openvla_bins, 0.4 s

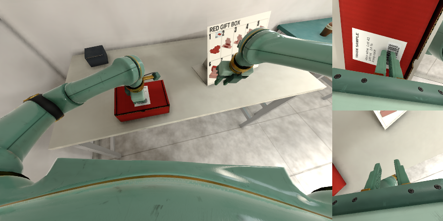R 252 -130 508, 0 22 97, 100 1 0, 30. L -118 -57 532, -3 31 95, 20 93 -30, 8. Base. Camera 536, 0 -48 -88

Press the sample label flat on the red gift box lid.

128 128 128 128 128 128 70 126 112 117 128 128 128 21 128 128 128
